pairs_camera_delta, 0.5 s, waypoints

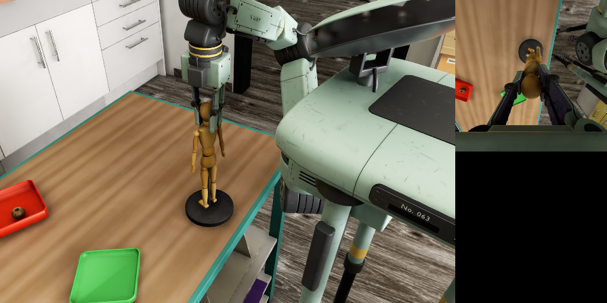R -44 -71 831, -1 79 62, 91 26 -31, 26. Base. Camera 741, 1 -78 -62

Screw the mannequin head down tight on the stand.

position x=+0 y=+1 z=-1 rotation rx=+0.0 ry=+0.1 rz=+0.1 grip=+15 | base forward=+0 left=+0 turn_left=+0.0
